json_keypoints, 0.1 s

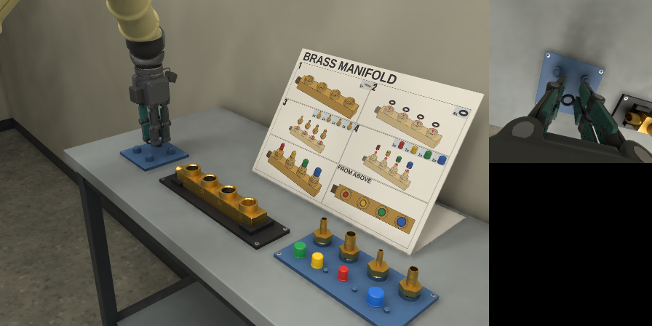R 713 -35 57, 3 1 -100, -4 -100 -1, 24. Camera 126 -1006 537, 60 66 -45, 74 -67 0
{"arm": {"points": [709.5, -36.0, 177.2, 713.9, -13.1, 57.4, 712.3, -57.3, 57.1]}}

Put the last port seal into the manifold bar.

{"arm": {"points": [706.5, -88.4, 186.9, 710.2, -67.1, 67.1, 708.7, -108.0, 66.8]}}
